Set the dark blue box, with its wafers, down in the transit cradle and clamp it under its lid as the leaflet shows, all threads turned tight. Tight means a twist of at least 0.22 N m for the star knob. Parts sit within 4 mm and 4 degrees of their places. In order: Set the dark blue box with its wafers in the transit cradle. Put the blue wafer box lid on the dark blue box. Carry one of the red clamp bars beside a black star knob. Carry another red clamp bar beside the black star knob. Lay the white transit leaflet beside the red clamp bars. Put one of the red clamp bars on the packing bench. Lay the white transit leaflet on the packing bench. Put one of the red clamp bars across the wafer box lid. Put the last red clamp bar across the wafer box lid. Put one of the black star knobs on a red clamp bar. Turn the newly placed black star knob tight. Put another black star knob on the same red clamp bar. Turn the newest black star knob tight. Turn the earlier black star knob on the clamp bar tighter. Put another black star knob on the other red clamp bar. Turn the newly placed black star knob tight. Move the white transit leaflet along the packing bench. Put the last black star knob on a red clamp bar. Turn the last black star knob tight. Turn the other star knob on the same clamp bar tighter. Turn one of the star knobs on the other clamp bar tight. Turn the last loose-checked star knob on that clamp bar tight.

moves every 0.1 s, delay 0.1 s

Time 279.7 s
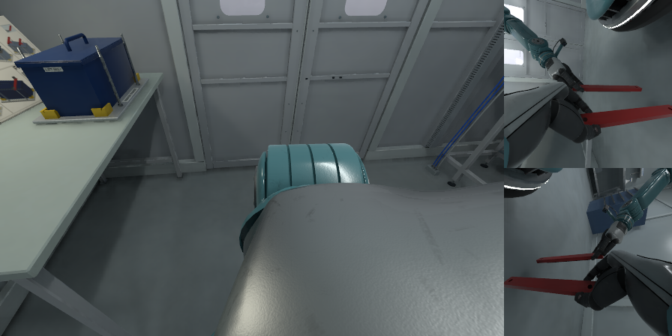C540 R452698248441581496485484402012t516528624i516566625m506545562e516610311 L444698214442576528469511406012t515472624i516435625m506455562e487607140 E414540

B503506449
B504507441
B505508435
B505509429
B505509425
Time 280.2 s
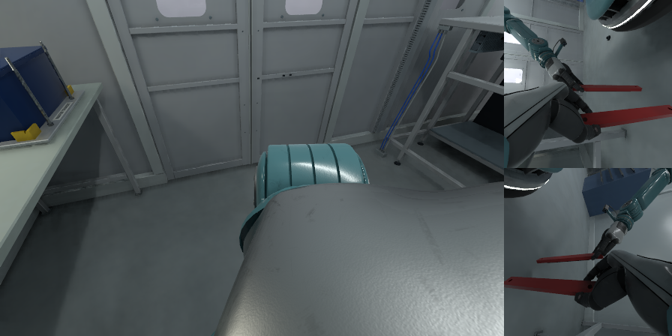C540 R452698248441581496485484402012t516528624i516566625m506545562e514610311 L444698214442576528469511406012t515472624i516435625m506455562e490607138 E414540

B505509423
B505510421
B505510421
B505510422
B505509424
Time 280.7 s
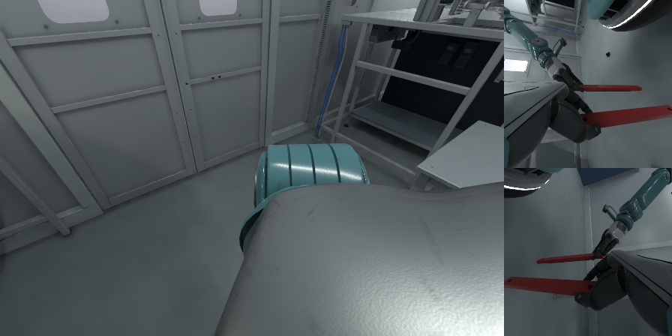C540 R452698248441581496485484402012t516528624i516566625m506545562e514610311 L444698214442576528469511406012t515472624i516435625m506455562e490607138 E414540

B505509428
B504508433
B504507439
B504507446
B503506454
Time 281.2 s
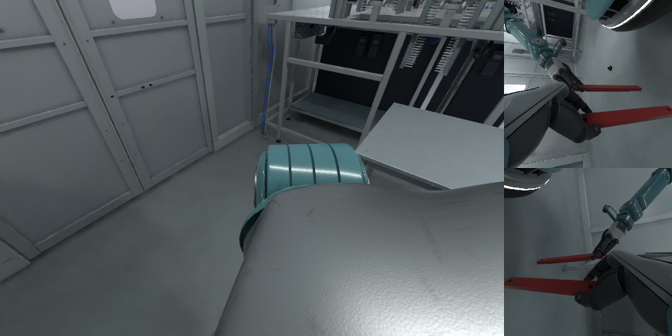C540 R452698248441581496485484402012t516528624i516566625m506545562e514610311 L444698214442576528469511406012t515472624i516435625m506455562e489607138 E414540

B502505462
B501503472
B501502482
B501501492
hold
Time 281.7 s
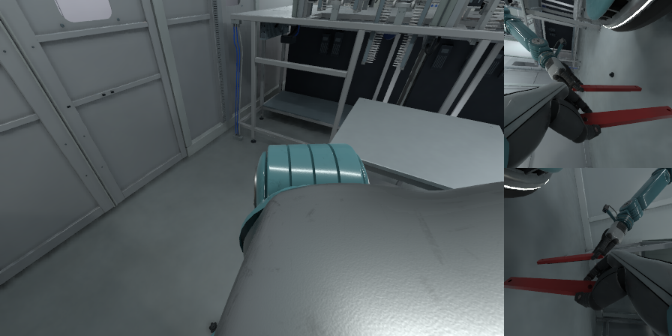C540 R452698248441581496485484402012t516528624i516566625m506545562e516610311 L444698214442576528469511406012t515472624i516435625m506455562e487607140 E414540

hold
hold
hold
B501499495
B503498484
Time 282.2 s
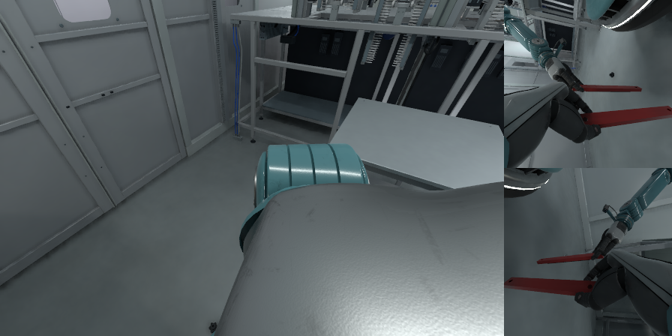C540 R452698248441581496485484402012t516528624i516566625m506545562e516610311 L444698214442576528469511406012t515472624i516435625m506455562e487607140 E414540

B506496471
B509494459
B511492449
B513491440
B514490432
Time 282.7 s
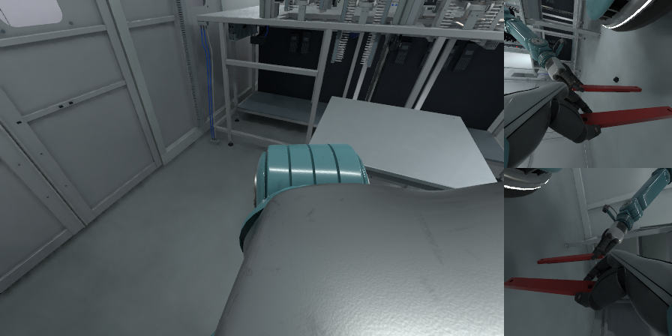C540 R452698248441581496485484402012t516528624i516566625m506545562e516610311 L444698214442576528469511406012t515472624i516435625m506455562e487607140 E414540

B515489427
B515489426
B515489426
B515489428
B514489432
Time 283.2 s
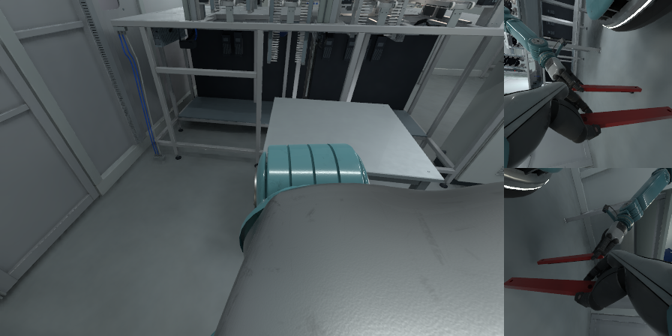C540 R452698248441581496485484402012t516528624i516566625m506545562e516610311 L444698214442576528469511406012t515472624i516435625m506455562e487607140 E414540

B512491439
B510493448
B509494459
B507495470
B504497483
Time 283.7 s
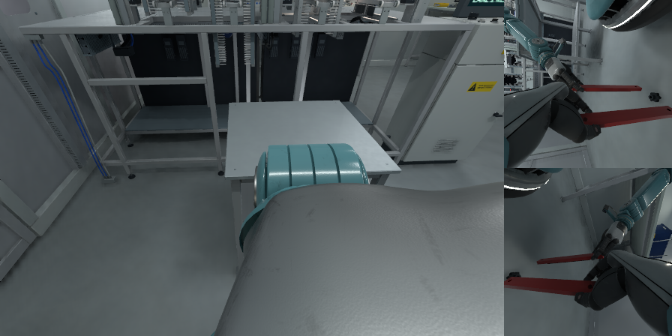C540 R452698248441581496485484402012t516528624i516566625m506545562e516610311 L444698214442576528469511406012t515472624i516435625m506455562e487607139 E414540

hold
hold
B500500500 E501500
E511502
E532506
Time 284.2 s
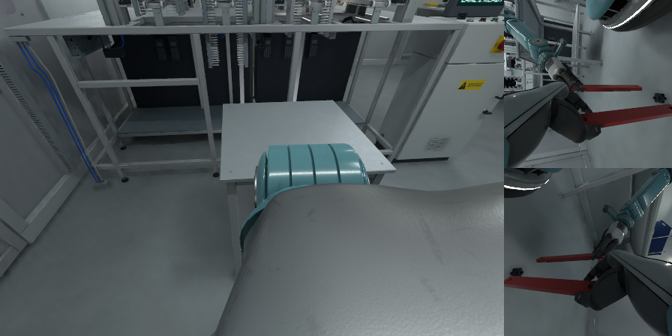C540 R452698248441581496484484403012t516528624i516566625m506545562e516610311 L444698214442576528469511406012t515472624i516435625m506455562e487607140 E414540

E562511
E593516
E620521
E641524
E654527
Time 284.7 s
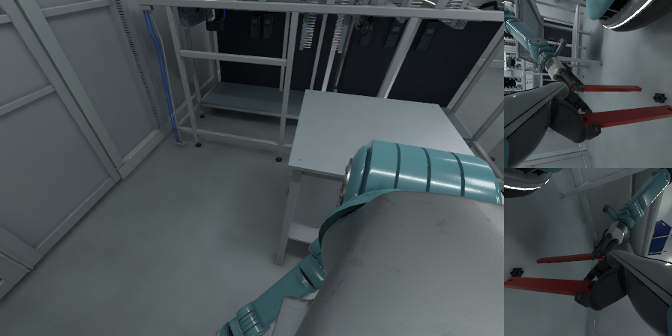C545 R469696270447581526439484423012t516528624i516566625m506545562e556608293 L445696244463576553427511433012t515472624i516435625m506455562e446605158 E444545

E658528
E652527
E638524
E616520
E587515
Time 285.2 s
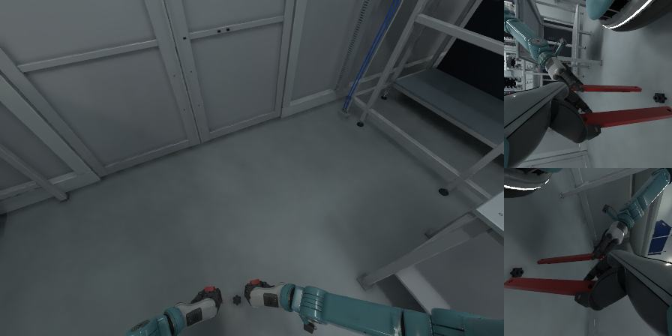C552 R505693282478581555403484484012t516528624i516566625m506545562e585606241 L470693279508576564401511500012t515472624i516435625m506455562e413602215 E486553

E554509
hold
hold
hold
hold
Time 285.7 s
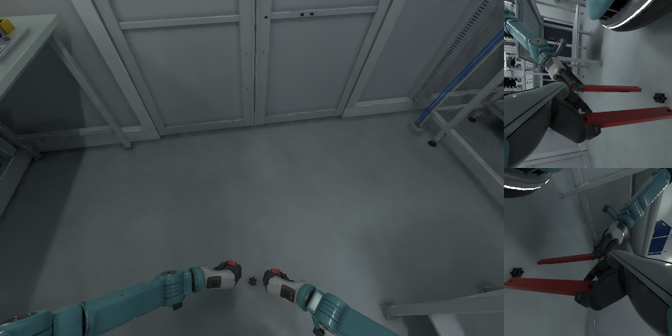C555 R518692280492581558402484508012t516528624i516566625m506545562e585605221 L483692285524576560404511524012t515472624i516435625m506455562e412601237 E500555

hold
hold
R499501500t500517495 L501501500
R499502500500501501500 L502503500500499499500
R498503501 L503504500499498498500
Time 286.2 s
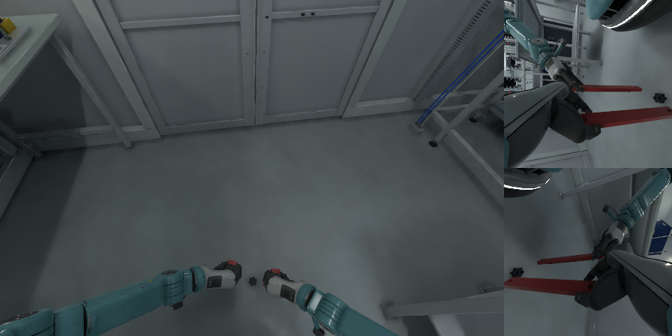C555 R518693280492581558402484509012t516528624i516566625m506545562e585605221 L484693286524576560404512524012t515472624i516435625m506455562e413602237 E500555

R497504501500502501500 L503505499499497498500
R497506502501502501500 L504505500500497498500
R497506501501502501500 L505507500500497498500
R497506502500502501500 L506507500499497498500
R496507502500502502500 L505507500499497498500
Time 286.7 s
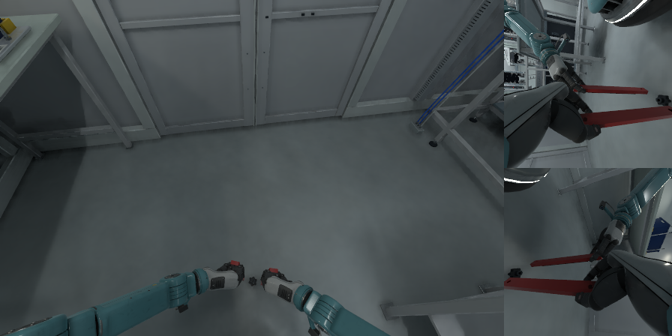C555 R516696281492580559402482512012t516528624i516566625m506545562e580606221 L486696285524576560403516518012t515472624i516435625m506455562e419604235 E500555

R496507502500502502500 L504507500500497498500
R497506501500502501500 L504507499500498498500
R497505500 L504505499
R497505500 L504504499
R497503500 L503504500
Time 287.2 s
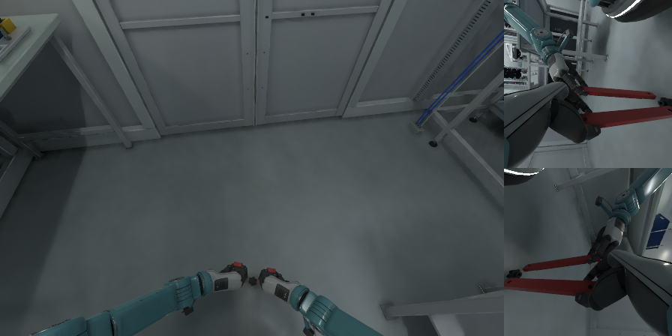C555 R515699281492580559403480515012t515528624i516566625m506545562e576607223 L488699285524576561403518516012t515472624i516435625m506455562e425606235 E500555

R498502500 L502503500
hold
hold
hold
R499500501 L501500499
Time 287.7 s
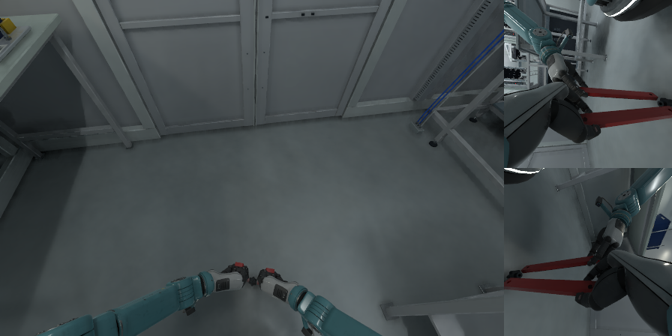C555 R514700281492580559403480515012t515528624i516566625m506545562e574608223 L489700285524576561403518516012t515472624i516435625m506455562e428606235 E500555

R499501502
R498502502501501501500 L502501499
R498502501
R498501501500501502500 L502500500499499500500
R499500501500501502500 L501500500499498499500
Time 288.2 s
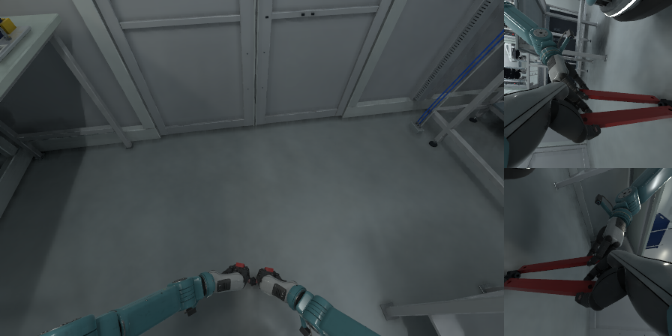C555 R513701282492580560403479515012t515528624i516566625m506545562e572608224 L489701285524576561403518515012t515472624i516435625m506455562e429606236 E500555

R499500500500501502500 L501500499500498498500
R500500499500502502500t503517495i502485495 L500500499500499497500
R500500499500502503500 L500499500499499497500
R500500500500502503500 L500499500499498498500
R500500500500501502500 L500499500500498498500
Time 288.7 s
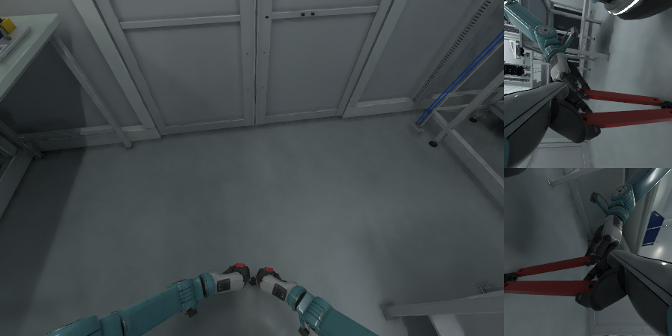C555 R513701282490579560405475518012t515529624i516566625m506545562e571608225 L490701285525576560403522512012t515472624i516435625m506455562e430607235 E500555

R500500500500501502500 L500499500500499498500
R500500500501501502500 L500500500500499498500t503484496i502517495
R500500500501502502500 L500500500499499498500
R500499500500501502500
L500499500500499499500
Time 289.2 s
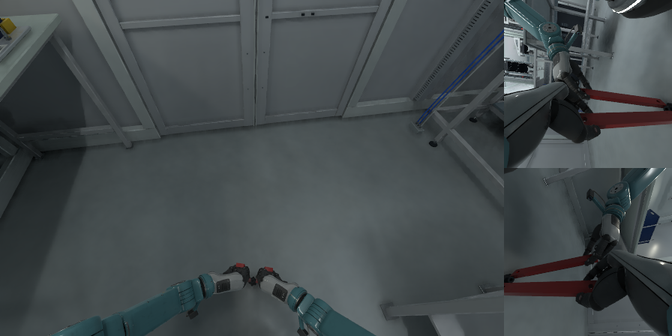C555 R513701282490579561406472520012t514529624i517566625m506545562e570608225 L490701285526575560404525510012t514472624i516435625m506455562e431607235 E500555

hold
R500500500t505517495i501485495
hold
hold
R500499499500501501500 L500499500500500499500
